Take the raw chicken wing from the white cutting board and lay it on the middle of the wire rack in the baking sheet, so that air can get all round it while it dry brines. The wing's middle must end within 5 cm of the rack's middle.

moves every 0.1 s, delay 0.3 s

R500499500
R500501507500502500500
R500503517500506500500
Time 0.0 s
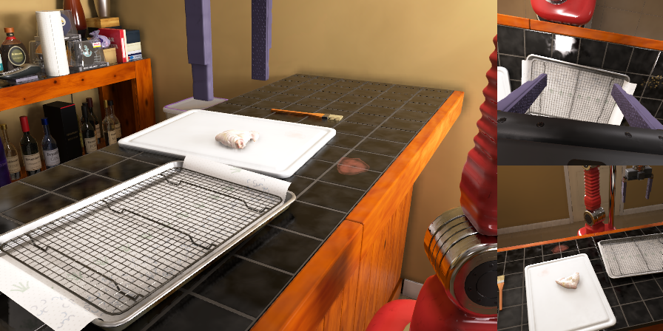C522 R494537404500600500448500415128

R499506528500510500500
R498508538500513500500
R498510545500515500500
R499512548501515500500
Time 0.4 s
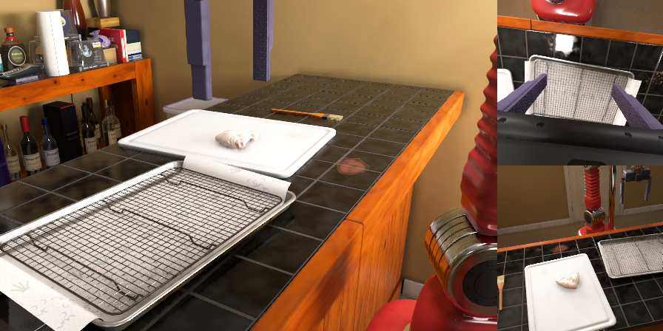C522 R494538411500600500441500419128

R499512550501515500500
R498512551501515500500
R498512551501515500500
R499512550501515500500
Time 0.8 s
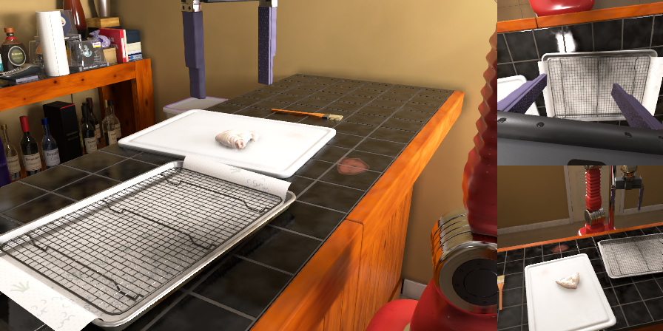C522 R493544431500600499424500435128

R499511550501515500500
R498511551501515500500
R498512551501515500500
R498512550501515500500
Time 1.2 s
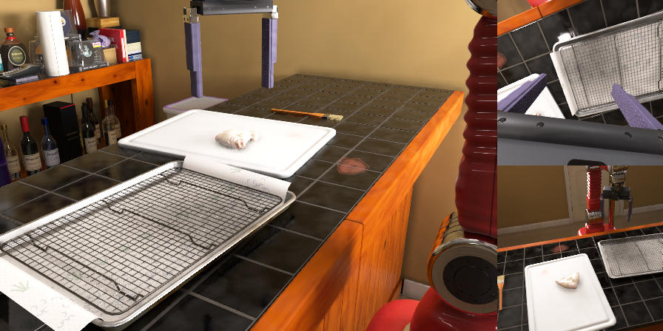C522 R492549453500600499411499454128

R498512550502515500500
R498512551501515500500
R499512550501515500500
R499513550501514500500
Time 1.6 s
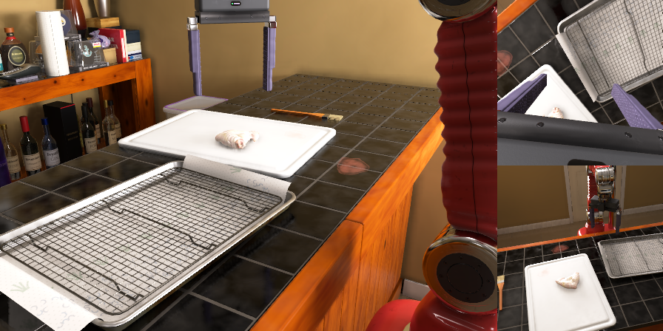C522 R491554472500600499404500472128

R499513549501514500500
R498514549501515500500
R498514549501515500500
R499516548501515500500
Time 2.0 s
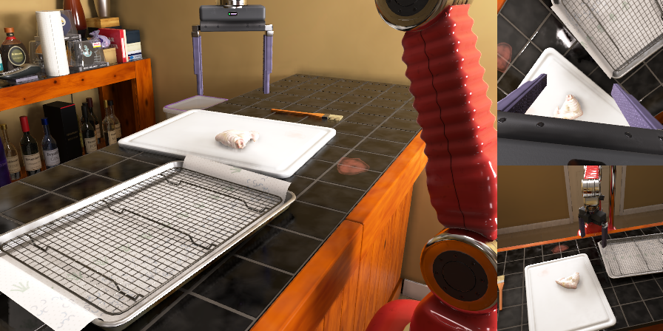C522 R490560494500600499400500494128

R499518547501515500500
R499519547501515500500
R498521544500515500500
R499521539500515500500
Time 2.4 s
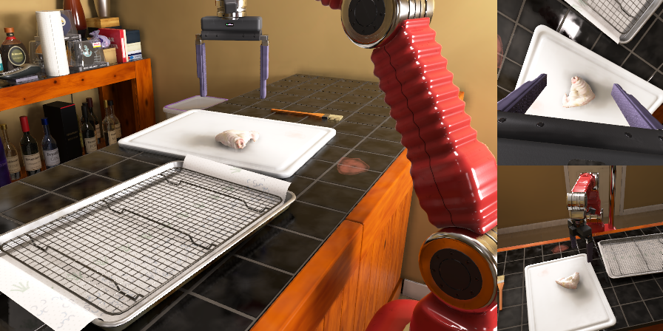C522 R489568518500600500402500520128

R499519530501513500500
R499515522501510500500
R500509513501506500500
hold
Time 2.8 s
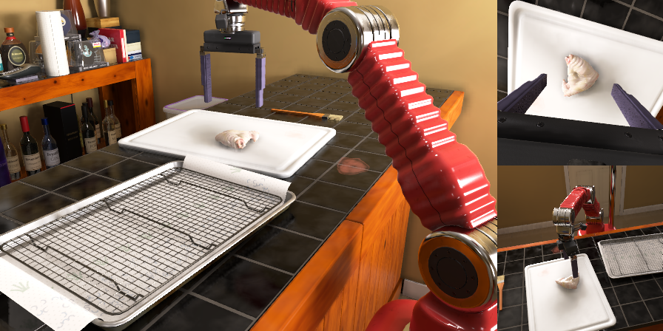C522 R489576534500600499408501539128

R500498500501501501500
hold
R501499500500500500500
R501505499
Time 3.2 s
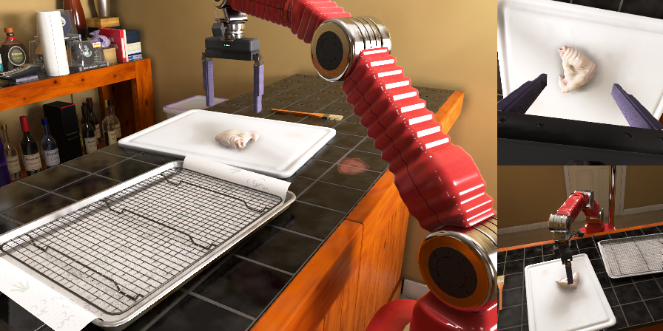C522 R488580539500600500411500546128

R500513498
R499521496
R499529495500500500487
R499530495
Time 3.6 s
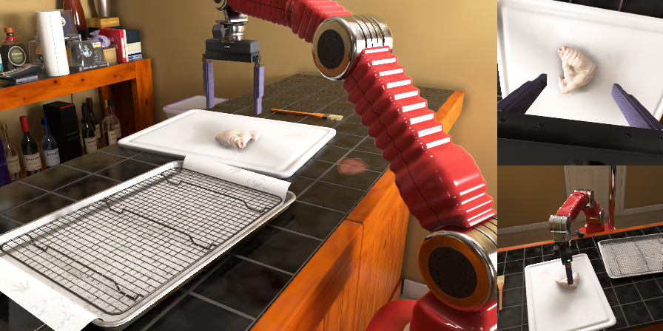C522 R488582538500600500412500547128

R499526496500500500467
R500518497
R500512498
R500506498
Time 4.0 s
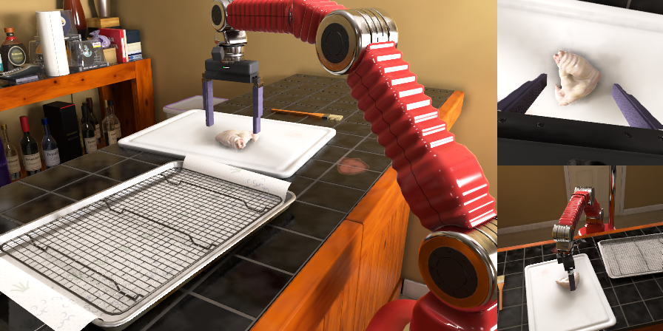C522 R488594536500600500412500547128

R500502499
hold
R500499500500500500460
R500499500500500500460
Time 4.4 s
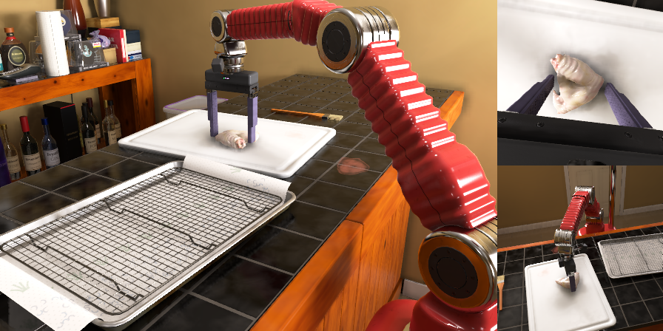C522 R488599536500600500412500547096

R501499500500500500460
hold
R500498499500500500463
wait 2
R501499500
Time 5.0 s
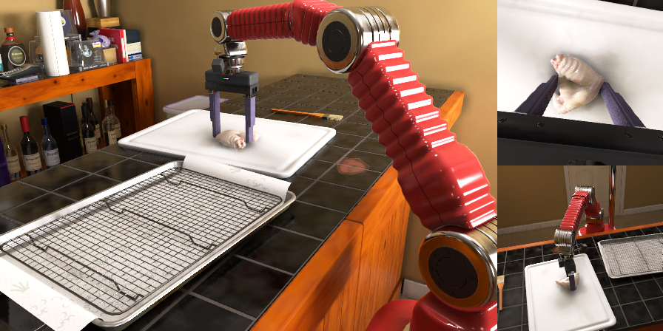C522 R488599536500600500412500547082

hold
hold
R500498500500500500497
hold
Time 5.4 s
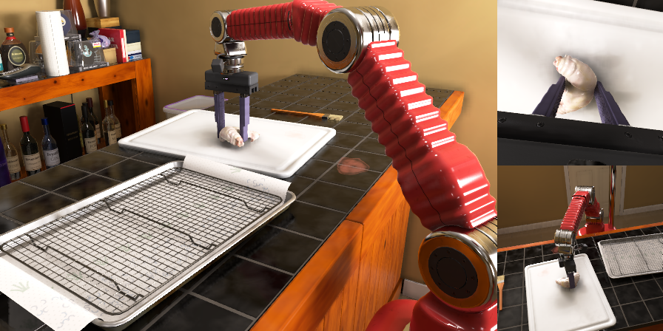C522 R488599536500600500412500547056

hold
hold
hold
hold
hold
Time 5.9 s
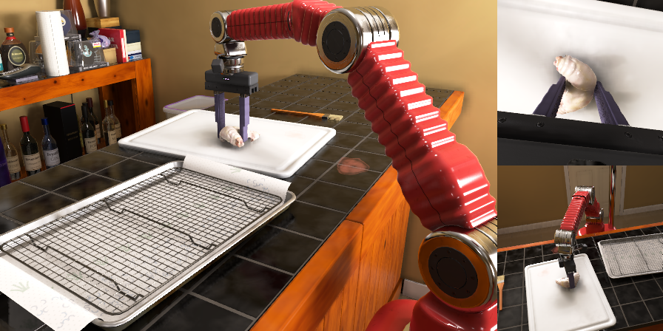C522 R488599536500600500412500547055

hold
R501497500
R501496500
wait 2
R500497499
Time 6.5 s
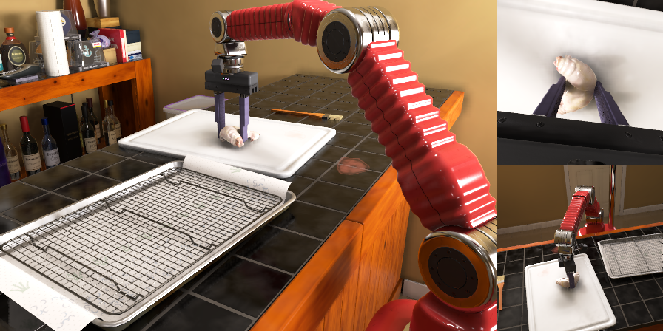C522 R488599536500600500412500547055

R500490498
R499481495
R497473490
R494467482
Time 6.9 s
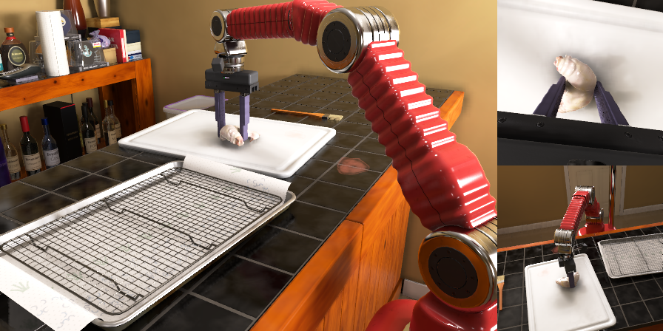C522 R488598535500600500412500547055

R491467470
R487472459
R484482451
R483490449
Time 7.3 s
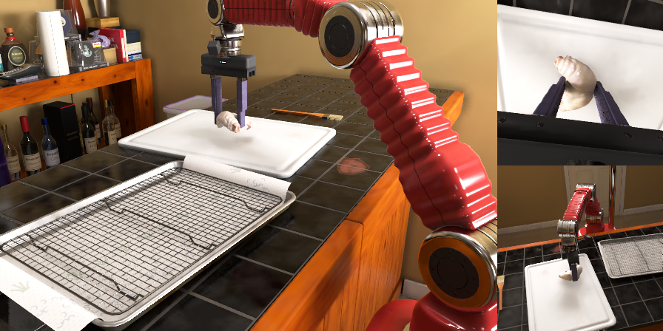C522 R486587530500600500412500547055

R483495448
R483497447
R483498447499500501500
R483498447
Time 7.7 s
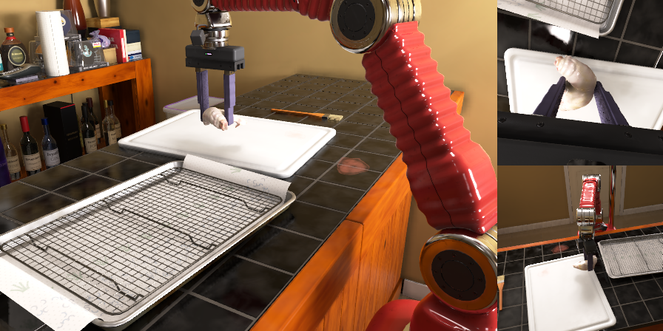C522 R479581508500600500412500547055

R483498447
R483498447
R483498448
R483498447
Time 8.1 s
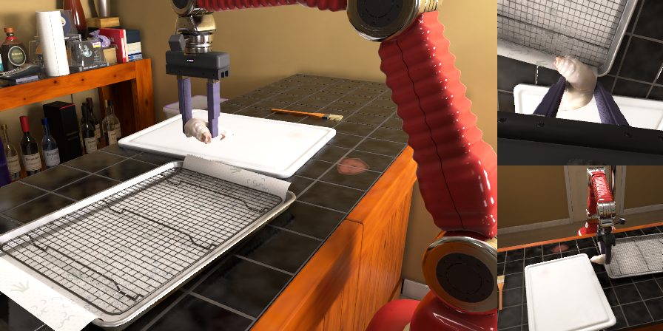C522 R471581482500600500412500547055

R482498447
R483500447
R483503448
R483506449
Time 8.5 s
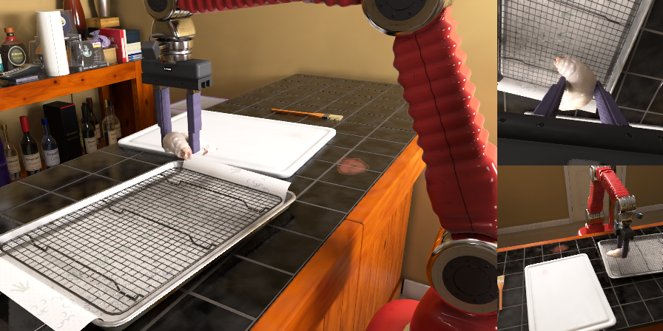C522 R464581462500600500412500547055

R485512455
R488516462
R491517473
R495515483
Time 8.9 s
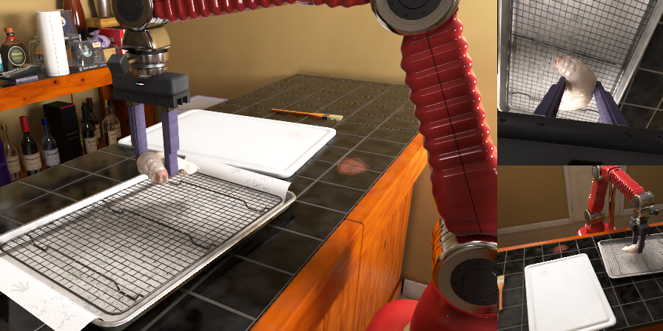C522 R456584438500600501412500547055

R498508492
hold
hold
hold
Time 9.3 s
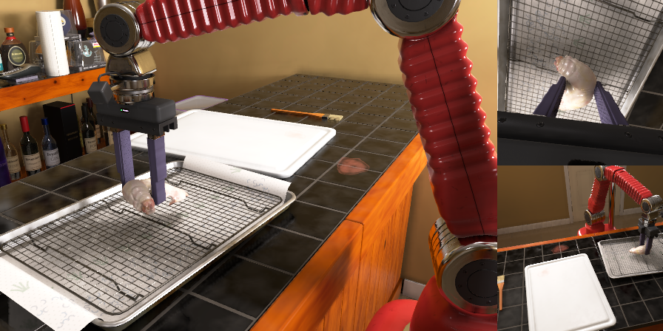C522 R454591429500600500412500547055

R500505500
R499513500
R500514500
R500510500500500500540
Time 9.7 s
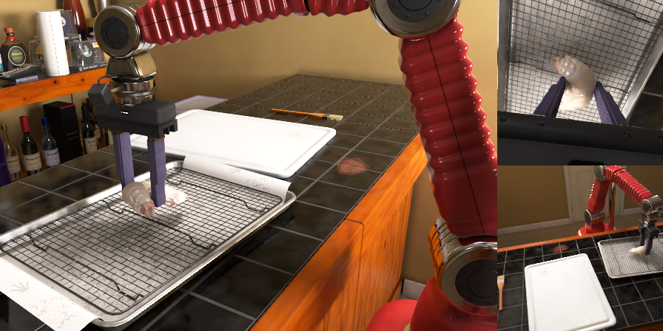C522 R454592429500600500412500547055

R500504500500500500540
R500500500500500500540
R501498500500500500540
hold
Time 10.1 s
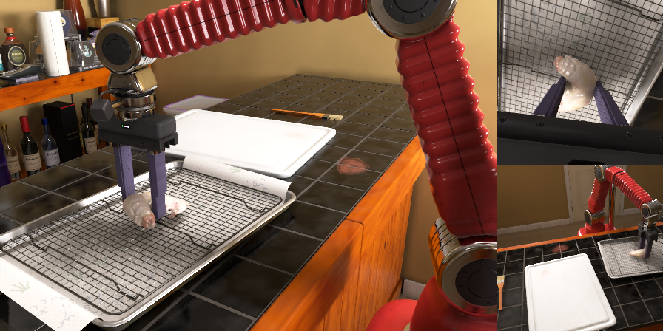C522 R453597429500600500412500547059

hold
R500499500
hold
hold
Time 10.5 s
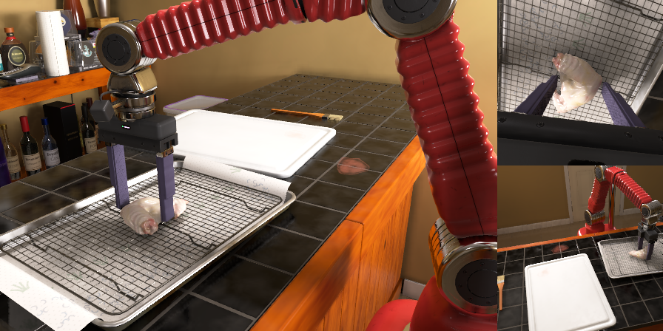C522 R453597429500600500412500547096

hold
R500488500500500500513
R501476500
R502465499
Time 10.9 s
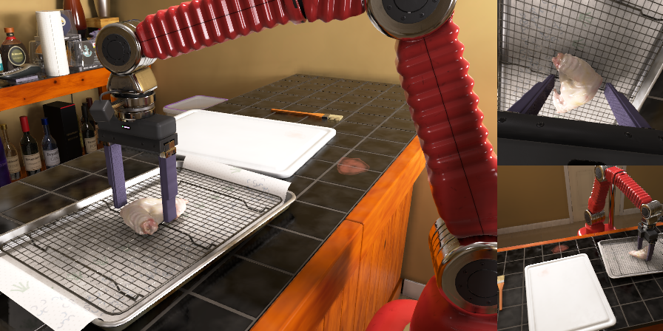C522 R453597429500600500412500547099

R503458499
R507456498
R512460497
R515469496
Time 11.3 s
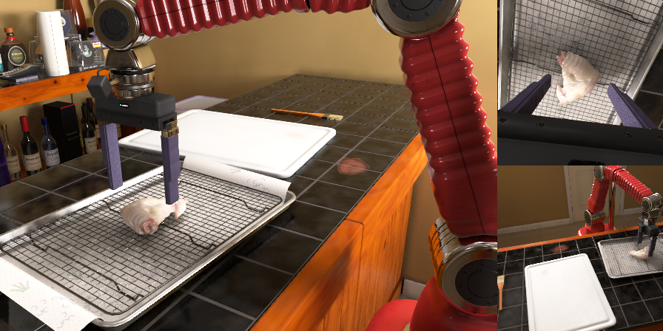C522 R454586429500600500412500547112

R514478496
R509489497
R503496499
hold
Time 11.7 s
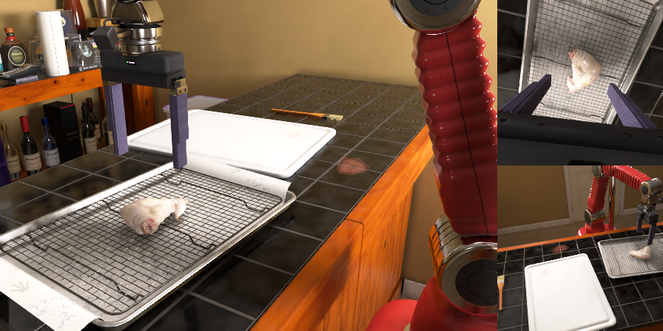C522 R459570428500600500412500547112

hold
hold
hold
hold
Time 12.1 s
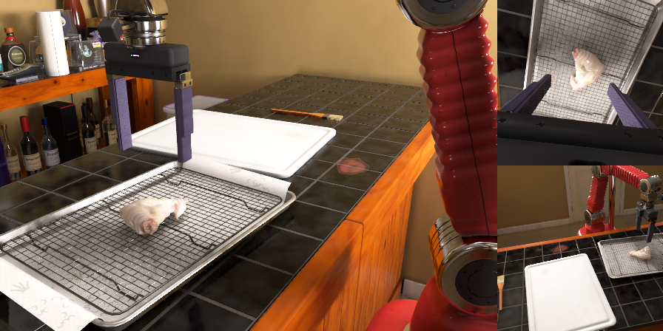C522 R460569428500600500412500547112

hold
hold
hold
hold
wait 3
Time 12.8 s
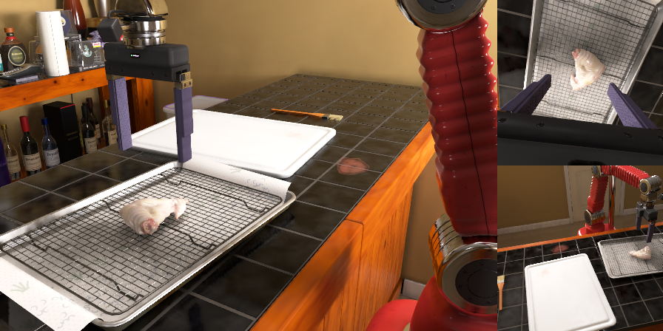C522 R460569428500600500412500547112

hold
hold
hold
hold
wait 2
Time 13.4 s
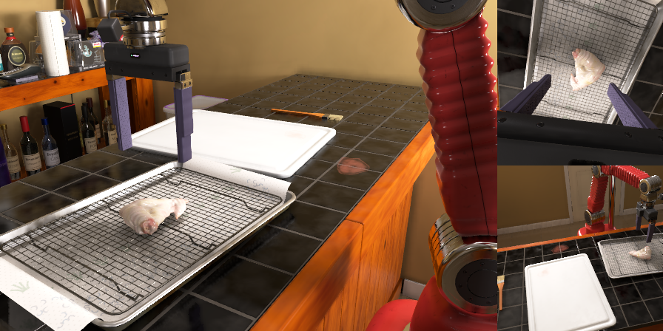C522 R460569428500600500412500547112

hold
hold
hold
hold
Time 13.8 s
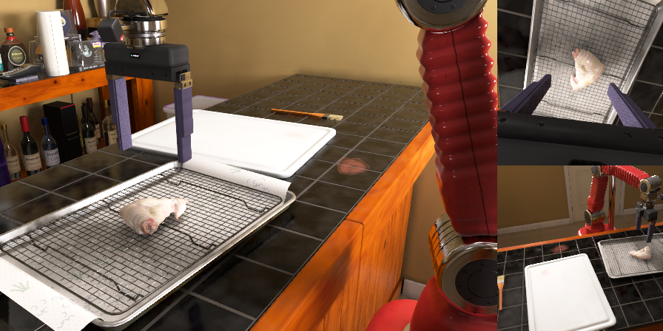C522 R460569428500600500412500547112

done
